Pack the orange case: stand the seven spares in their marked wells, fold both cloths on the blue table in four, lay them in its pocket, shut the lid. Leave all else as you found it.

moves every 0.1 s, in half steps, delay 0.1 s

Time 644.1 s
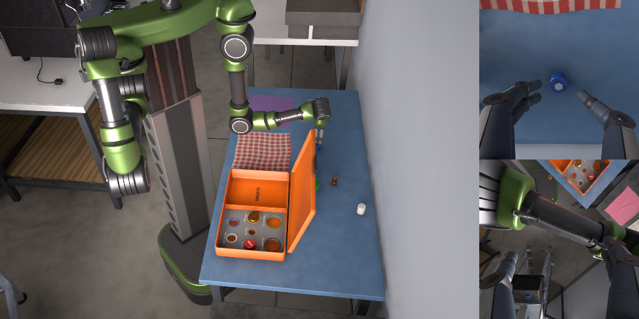C544 R401669482500600500561500421126t500425646i512574647m488574647e416694438 L575817606500600500521500598053t500536645i512466646m488465646e487780599

L500536500
L500540500t500495500i500505500m500505500
L500540500t500495500i500505500m500505500
L501536502t500495500i500505500m500505500
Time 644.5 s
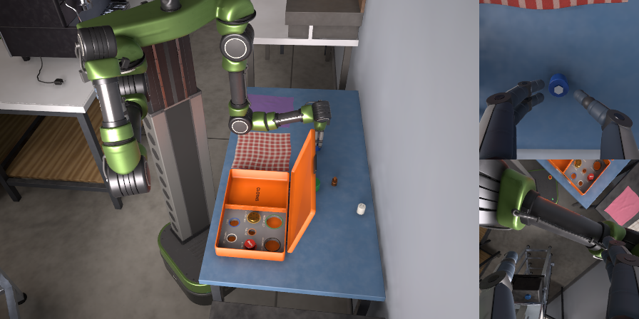C544 R401669482500600500561500421126t500425646i512574647m488574647e416694438 L575822606500600500521500598044t500531645i512470646m488470647e487780599

L499526503t500495500i500505500m500505500
Lt500496500i500505500m500505500
Lt500496500i500505500m500505500
Lt500496500i500505500m500505500
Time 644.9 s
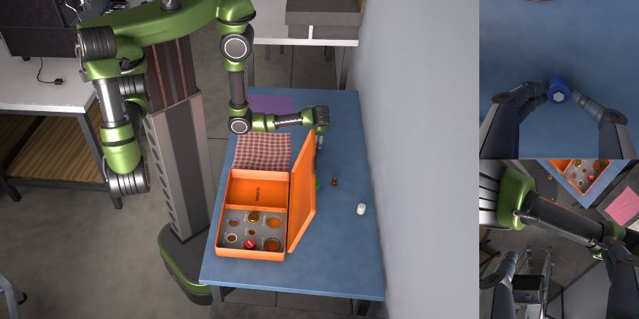C544 R401669482500600500561500421126t500425646i512574647m488574647e416694438 L575826606500600500521500598031t500525645i512476646m488477646e486780599

L498500501t500501500i500499500m500505500
Lt500499500i500501500m500501500
Lt500492497i500506498m500505498
Lt500484494i500512496m500509496
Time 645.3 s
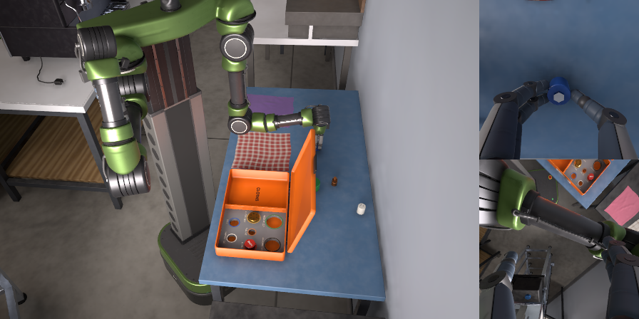C544 R401669482500600500561500421126t500425646i512574647m488574647e416694438 L575826606500600500521500598030t500525646i512477647m488479647e486780599

Lt500485495i500511497m500509497
Lt500487496m500509497
Li500511497
Lm500510497
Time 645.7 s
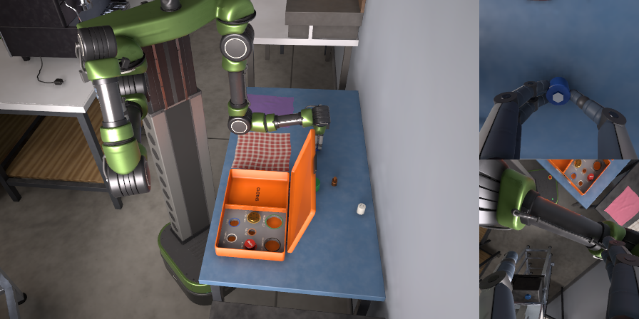C544 R401669482500600500561500421126t500425646i512574647m488574647e416694438 L575827606500600500521500598026t500522644i512478646m488480646e486780599

L498496501t500487496
L496478498500502500500
L488454491500508500500
L470428473501520502500
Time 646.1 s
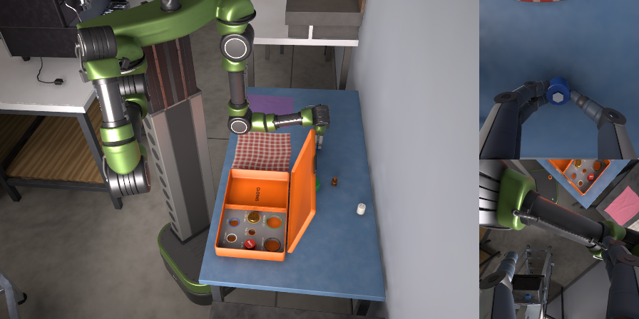C544 R401669482500600500561500421126t500425646i512574647m488574647e416694438 L575824606500600500522500597026t500522644i512478646m488480646e486780599

L449412453499534503500
L425406430499548505500t500485495i500513496m500512496
L407408413500560507500t500484494i500515495m500513495
L397410403499570510500t500483494m500514495
